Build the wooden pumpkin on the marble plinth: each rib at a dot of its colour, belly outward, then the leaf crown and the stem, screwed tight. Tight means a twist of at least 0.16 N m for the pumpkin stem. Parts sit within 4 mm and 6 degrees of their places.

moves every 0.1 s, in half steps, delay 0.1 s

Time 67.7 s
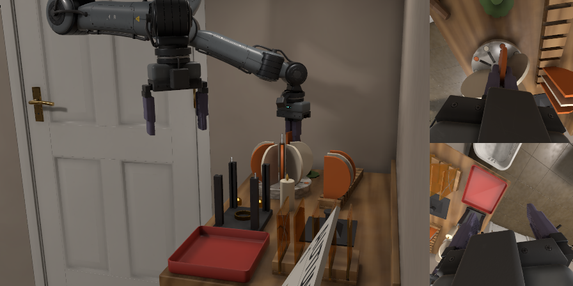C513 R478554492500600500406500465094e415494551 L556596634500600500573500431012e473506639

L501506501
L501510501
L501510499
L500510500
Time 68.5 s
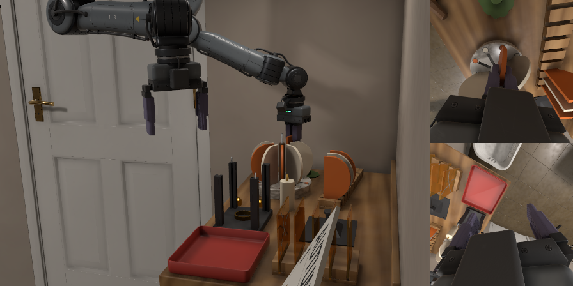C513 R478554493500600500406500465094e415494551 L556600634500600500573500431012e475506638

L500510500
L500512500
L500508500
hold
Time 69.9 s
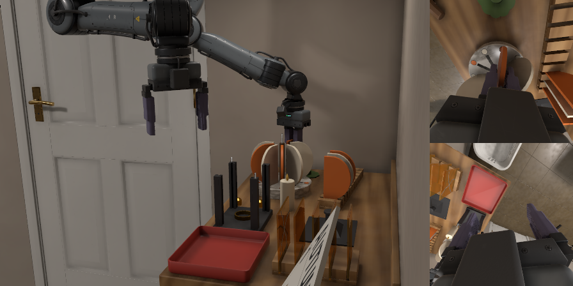C513 R478554492500600500406500465094e415494551 L556603634500600500573500432019e476507637

hold
hold
L500468500
L501432499500502500500
L509414489500512500500
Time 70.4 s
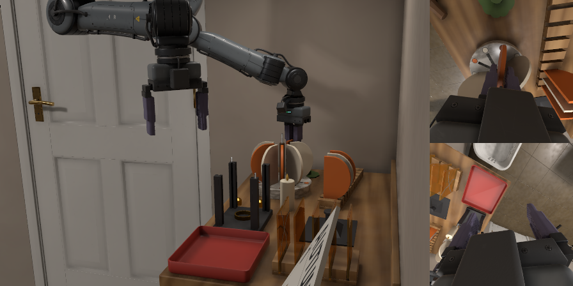C513 R478554492500600500406500465094e415494551 L556597634500600500573500431019e475506638

L520412474500524500500
L536442453500546500500
L552476436501564501500
L558494428501572501500
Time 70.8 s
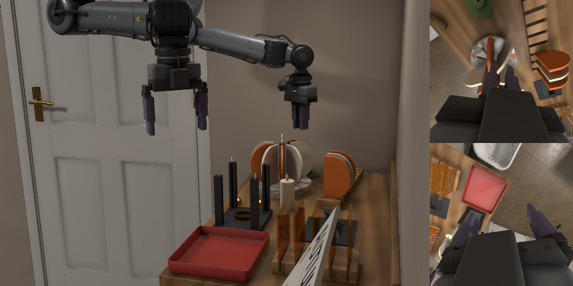C513 R477554493500600500406500465094e415494551 L562583626501600500552500415019e475506645

L558498428500574500503
L557500426499574501500
L558500428499572501500
L557504429499570499500
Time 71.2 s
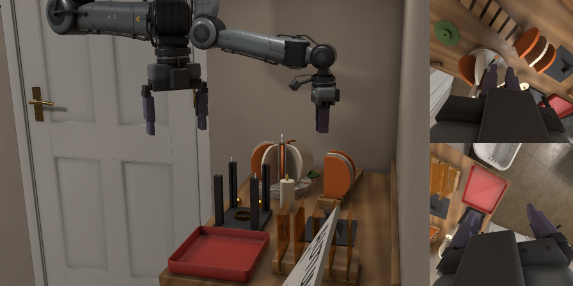C513 R478554492500600500406500465094e415494551 L576582610500600501498501400019e492509645

L550512436499564499500
L534526458500544500500
L518534478500522500500
L506524492499508501500
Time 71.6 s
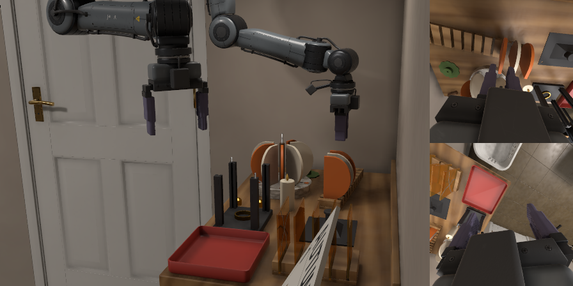C513 R478554492500600500406500465094e415494551 L585587598500600501458501409022e507508640

L501508499
hold
hold
L500520500
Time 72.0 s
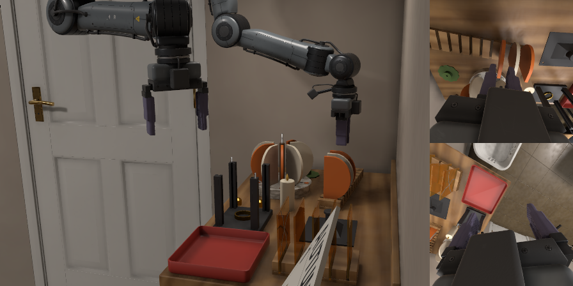C513 R478554492500600500406500465094e415494551 L585589598500600500456500410022e509508639

L500542500
L500550500
L500548500
L500544500
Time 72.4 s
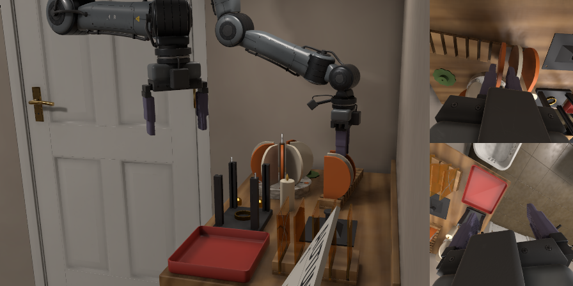C513 R478554492500600500406500465094e415494551 L585598598500600500456500410022e512507638

L500538500
L500522500
L500506500
hold
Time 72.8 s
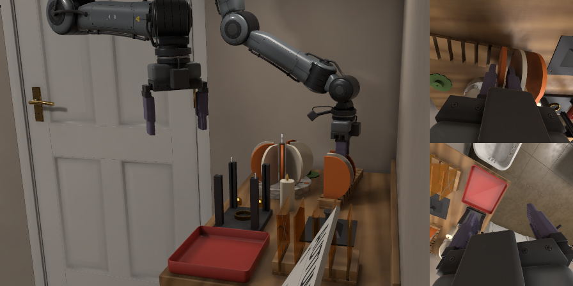C513 R478554492500600500406500465094e415494551 L586604598500600500456500410022e516506636

L500500500500500500478
hold
hold
hold
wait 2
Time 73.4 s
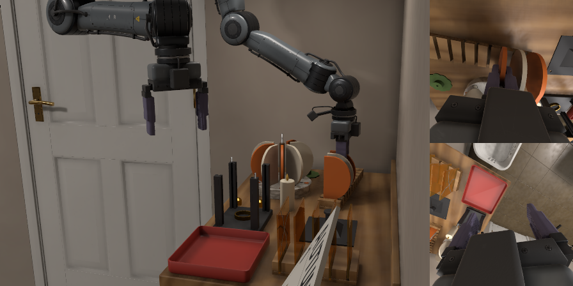C513 R478554492500600500406500465094e415494551 L586604598500600500456500410012e516506636

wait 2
L500458500
L500416500
L499396501
L499388501500500500500
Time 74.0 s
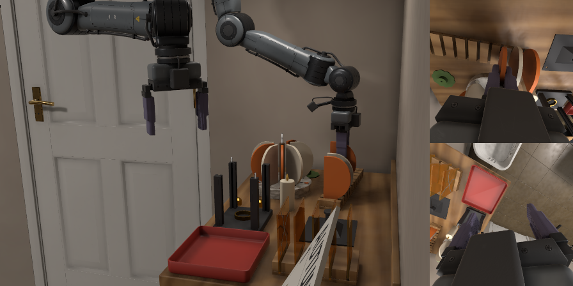C513 R478554492500600500406500465094e415494551 L586595597500600500456500410012e512507638

L500386500
L494390505
L468414524
L437444544
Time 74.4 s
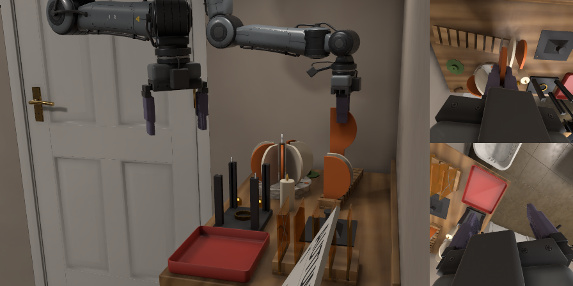C513 R478554492500600500406500465094e415494551 L585570598501600499456500410012e504508639

L417474560
L411496565501498501500
L418524561
L436548548
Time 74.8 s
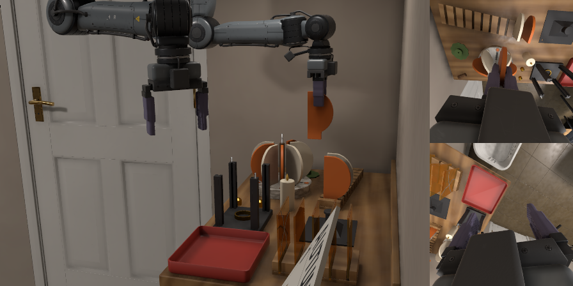C513 R478554492500600500406500465094e415494551 L568563610500600500457500410012e485508646

L465566527
L487578509
L499580501
L501580501
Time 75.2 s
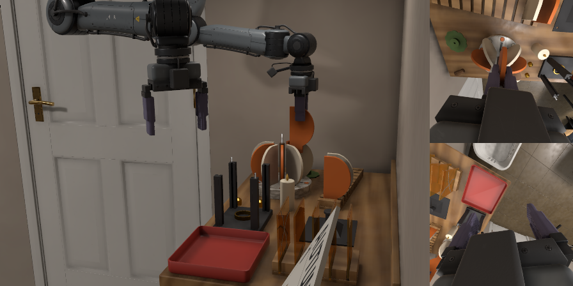C513 R478554492500600500406500465094e415494551 L559577616500600500457500410012e478507652

L501580499
L500572500e528504510
L500542500
hold
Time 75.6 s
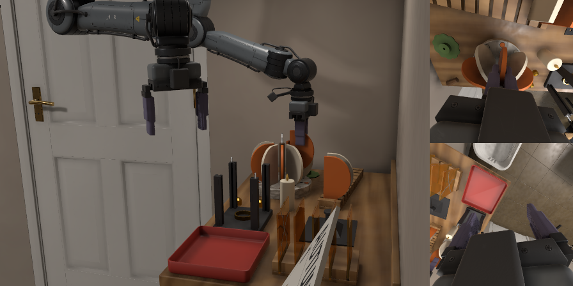C513 R478554492500600500406500465094e415494550 L559594616500600500457500410012e483508654

hold
hold
L501500501
L500504500
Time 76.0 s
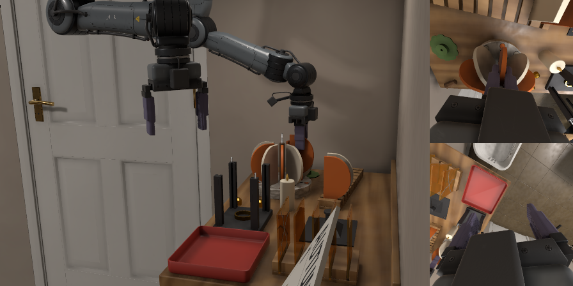C513 R478554492500600500406500465094e415494550 L559596616500600500457500410012e484508654

L501508499
L501510499
L501512501
L500512500
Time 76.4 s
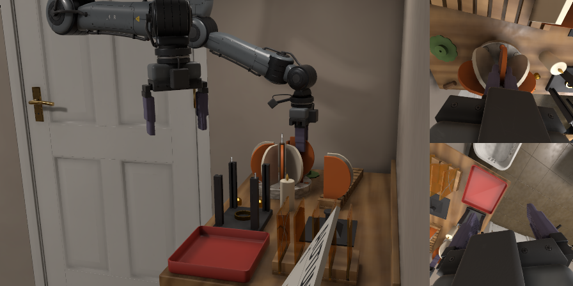C513 R478554492500600500406500465094e415494550 L559598616500600500457500410012e485508654

L500510500
L500510500
L500512500
L500510500
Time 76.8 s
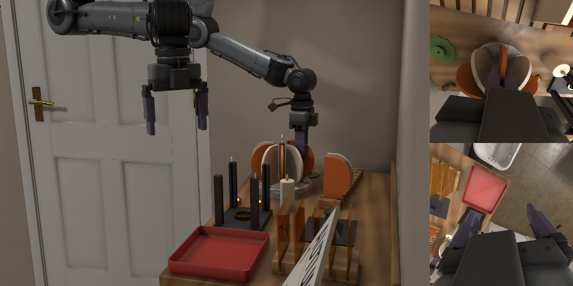C513 R478554492500600500406500465094e415494550 L559600616500600500457500410012e486508654

L500510500
L500510500
L500506500
L500502500
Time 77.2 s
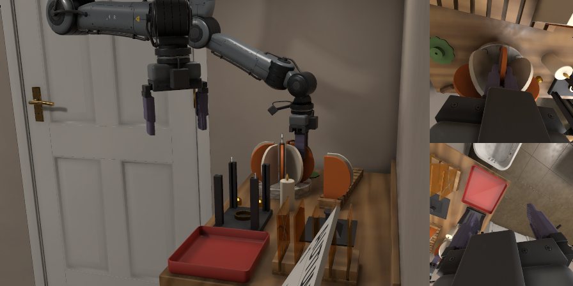C513 R478554492500600500406500465094e415494550 L559603616500600500457500410012e487508653

hold
hold
L500502500500500500510
L500502500500500500507
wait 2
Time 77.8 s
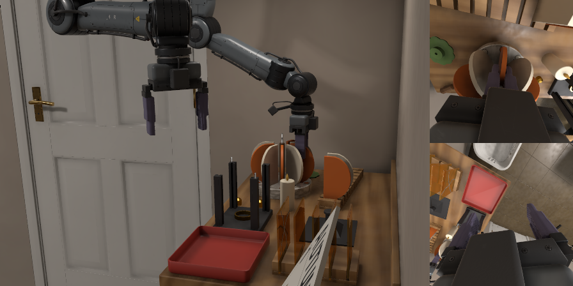C513 R478554492500600500406500465094e415494551 L560603616500600500457500410014e487508653

hold
hold
hold
hold
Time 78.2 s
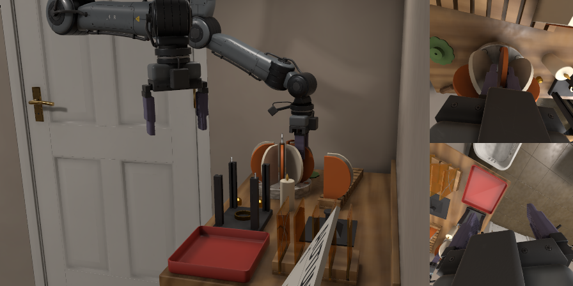C513 R478554492500600500406500465094e415494550 L560603616500600500457500410019e487508653

hold
L500464500
L502428496
L512410484
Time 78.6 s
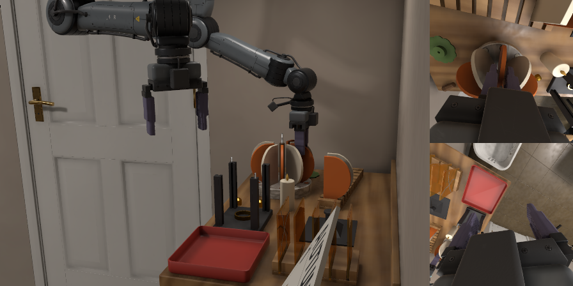C513 R478554492500600500406500465094e415494550 L560597616500600500457500410019e486508654

L527410467
L551442440
L570482417500500500503
L579500409500502500500
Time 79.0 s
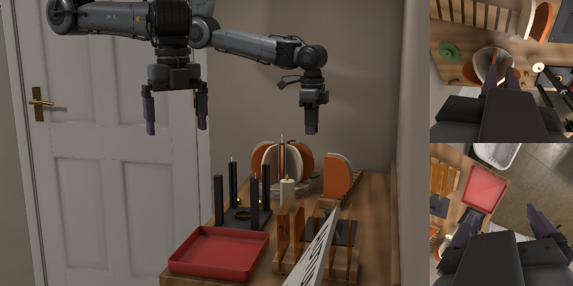C513 R477554493500600500406500465094e415494551 L568583606500600500457500410019e487509650

L573508414
L548524440
L524536470
L506528492
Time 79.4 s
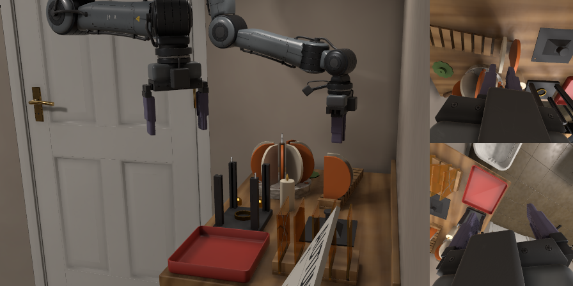C513 R478554492500600500406500465094e415494550 L581586591500600500456500410022e507508639

hold
hold
L500500500
L500504500
L500520500
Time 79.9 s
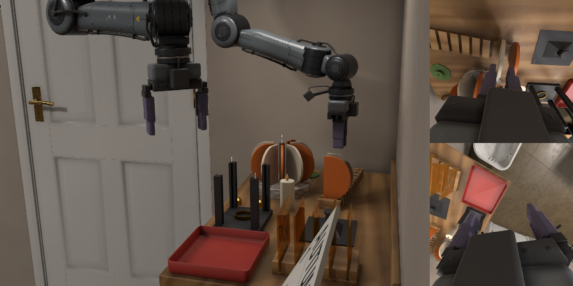C513 R478554492500600500406500465094e415494550 L582589590500600500456500410022e509508638

L500538500
L500548500
L500550500
L500546500
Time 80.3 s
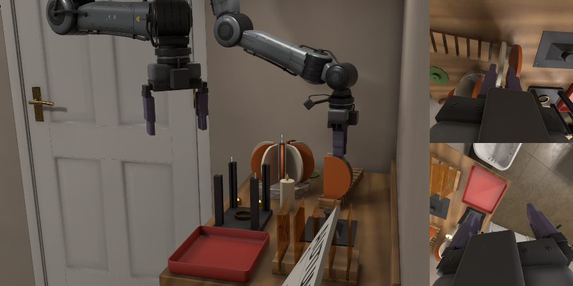C513 R478554492500600500406500465094e415494550 L582596590500600500456500410022e512507636

L500538500
L500520500
L500506500
hold
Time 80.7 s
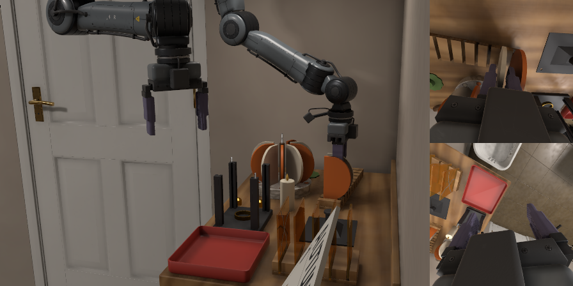C513 R478554492500600500406500465094e415494550 L582604590500600500456500410022e515506634

L500500500500500500478
hold
hold
hold
hold
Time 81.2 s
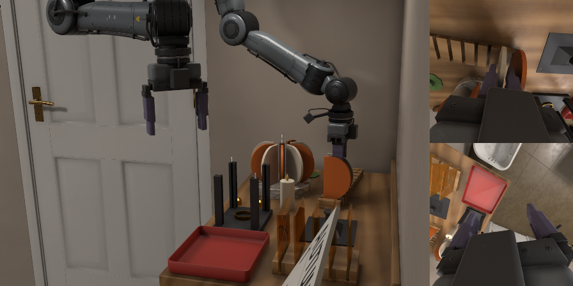C513 R478554492500600500406500465094e415494550 L582604590500600500456500410014e516506634

hold
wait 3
Le512498513
Le520496519
Le522496518
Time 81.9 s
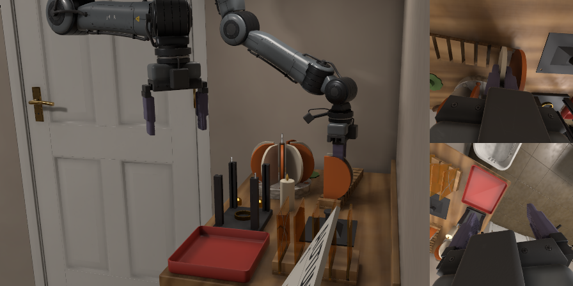C513 R478554492500600500406500465094e415494550 L582604590500600500456500410012e517506635

L500480500
L500438500
L499404499
L500388500
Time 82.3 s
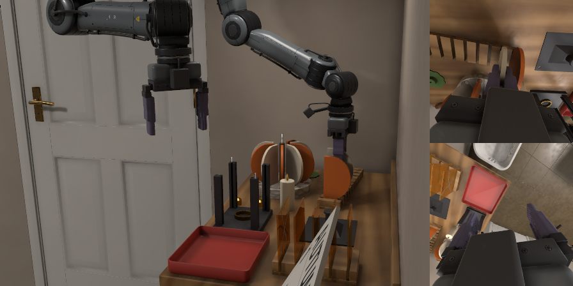C513 R478554492500600500406500465094e415494550 L582598590500600500456500410012e516506640

L500382500
L498380504501496501500
L489396515501482501500
L471434540500456500500
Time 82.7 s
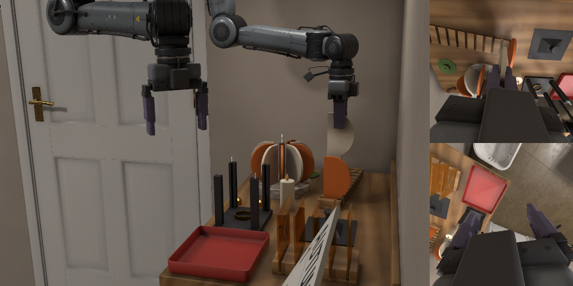C513 R478554492500600500406500465094e415494551 L582572590500600500457500410012e507508638

L456468559500434500500
L452490566501426501500
L455496566501426501500
L455496566500426500500
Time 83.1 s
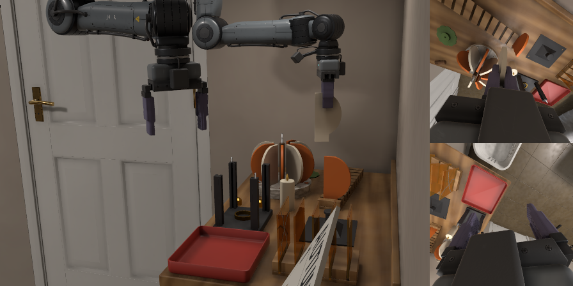C513 R478554493500600500406500465094e415494550 L573562602500600500500500400012e493509642

L453492564500424500500e435492527
L453486564500426500500
L453482564500426500500
L455484566501426501500
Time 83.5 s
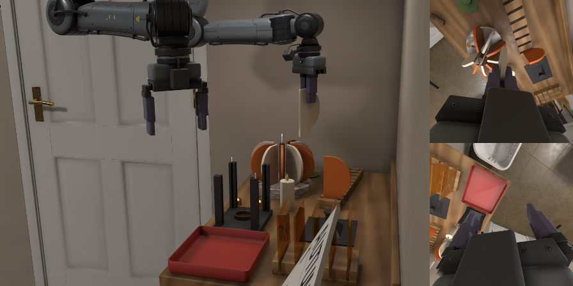C513 R478554492500600500406500465094e415494550 L563560616501600500555499417012e478507649

L455490566501426501500
L455498563500426500500
L458518558500434500500
L468548545500450500500
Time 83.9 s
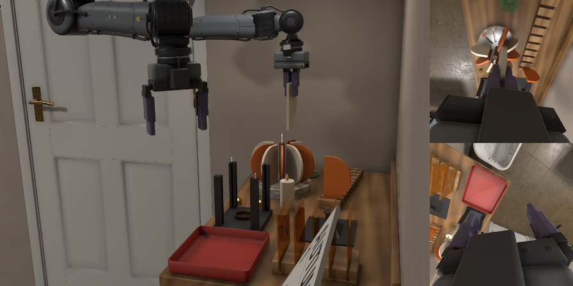C513 R478554493500600500406500465094e415494550 L552558631500600500592500461012e464503652

L480572529500468500500
L491582514501486499500
L500584503
L500586500e518508487
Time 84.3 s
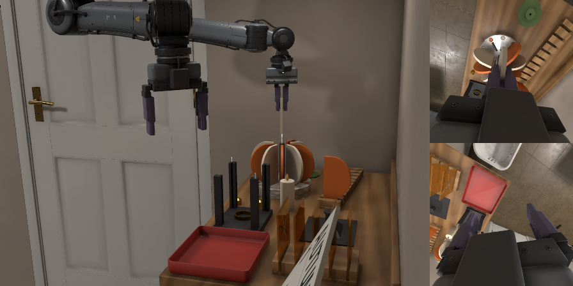C513 R478554492500600500406500465094e415494550 L547572638500600500599500487012e459501647

L501584499500500500500e522508488
L500584500e526510487
L500568500e520510487
L499532499e509504495
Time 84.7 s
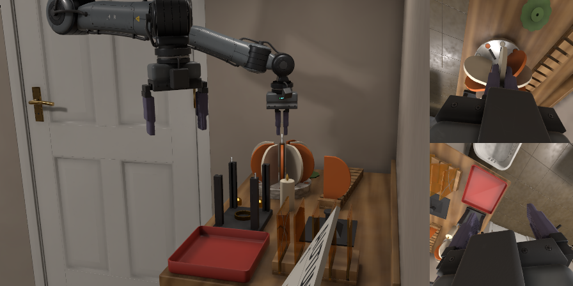C513 R478554493500600500406500465094e415494551 L548592638500600500599500487012e464503644

hold
hold
hold
L500502500
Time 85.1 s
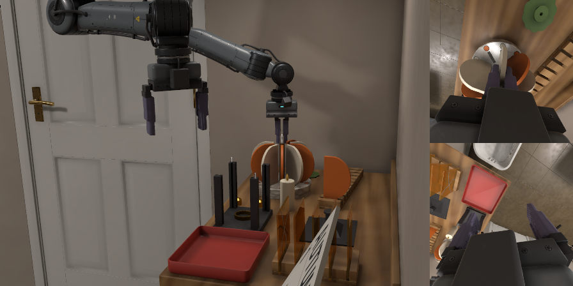C513 R478554493500600500406500465094e415494551 L547596638500600500599500487012e465503644

L500506500
L503510500
L503510500
L500510500
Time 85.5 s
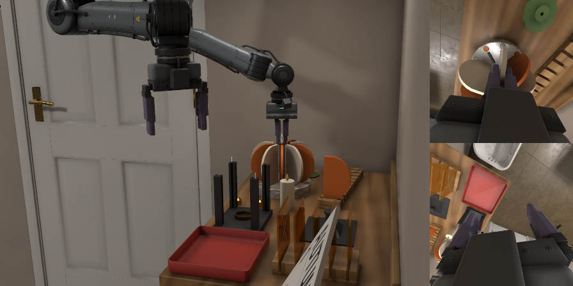C513 R478554492500600500406500465094e415494551 L548597638500600500599500487012e466504644

L499512501
L500510500
L501510499
L500512500
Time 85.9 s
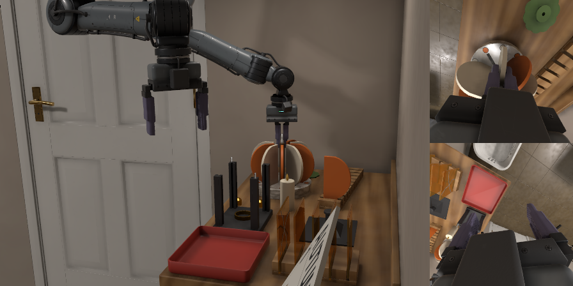C513 R478554492500600500406500465094e415494551 L548600638500600500599500487012e467504643

L500510500
L500510500
L500510500
L500506500
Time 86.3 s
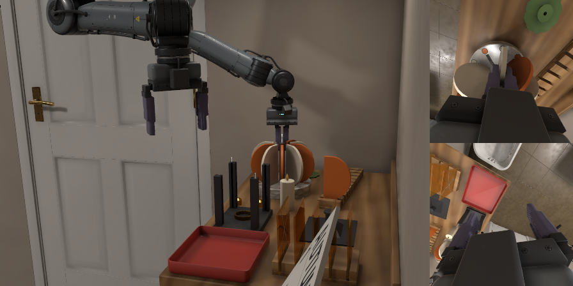C513 R478554492500600500406500465094e415494551 L548602638500600500599500487012e468504643

hold
hold
L500500500500500500510
L500500500500500500507
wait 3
